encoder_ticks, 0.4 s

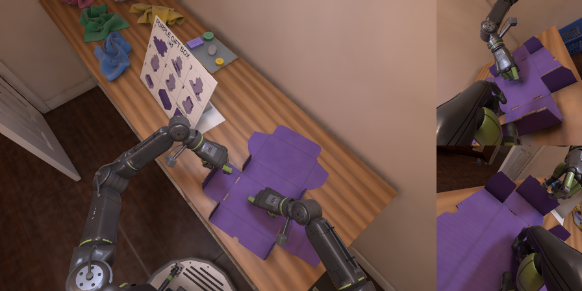R joints 94 31 -101 88 119 -50 -45, 489 -32 758, 2 2 -100, 1 100 2, 26, tips 14 19 106, 16 76 107, 6 44 75, -10 40 66, -22 39 60. L joints 62 43 -40 90 100 -84 -41, 498 163 841, 3 -17 -99, -17 97 -17, 23, tips 17 -23 104, 16 -77 107, 6 -43 75, -10 -40 66, -22 -39 60. Torso joints 226. Base. Camera 233 -16 1666, 38 25 -89, 56 -83 0
3112,2404,895,3045,3397,1479,1537,26,14,19,106,16,76,107,6,44,75,-10,40,66,-22,39,60,2749,2532,1597,3075,3181,1094,1580,23,17,-23,104,16,-77,107,6,-43,75,-10,-40,66,-22,-39,60,226,0,0,2048

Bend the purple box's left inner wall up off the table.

3103,2398,872,3038,3405,1493,1525,33,17,16,107,14,84,111,6,44,75,-10,40,66,-21,39,59,2806,2455,1569,3084,3143,1101,1675,25,16,-19,105,16,-77,107,6,-43,74,-10,-40,66,-21,-39,59,228,0,0,2049
